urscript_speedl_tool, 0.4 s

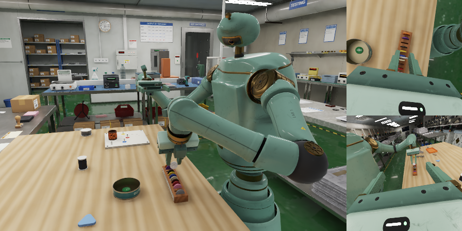R -80 145 1023, 37 7 -93, -93 -1 -37, 110. L 2 315 655, -11 86 50, 97 0 22, 24. Camera 396, 0 25 97, 100 0 0

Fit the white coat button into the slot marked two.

speedl(in_tool([0.000, 0.000, 0.000, 0.00, 0.00, 0.00]), a=5) # right
rq_move(0) # right
speedl(in_tool([-0.144, 0.001, -0.057, 0.00, 0.00, 0.00]), a=5) # left
rq_move(208) # left
